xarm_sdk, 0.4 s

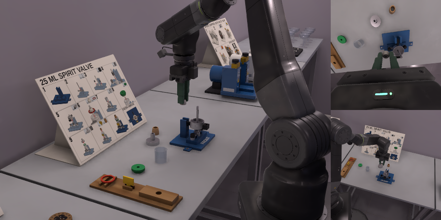R 319 -416 172, 1 0 -100, -47 -88 0, 20. Base. Camera 350 811 578, 2 -94 -34, -100 -2 0
arm.set_servo_cartesian([319.2, -416.2, 172.0, -179.8, -0.3, -28.4])
arm.set_gripper_position(157)
base.move(0.0, 0.0, 0.0)

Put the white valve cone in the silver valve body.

arm.set_servo_cartesian([269.5, -449.2, 174.4, -179.8, -0.4, -25.9])
arm.set_gripper_position(1)
base.move(-0.2, 0.1, 0.0)
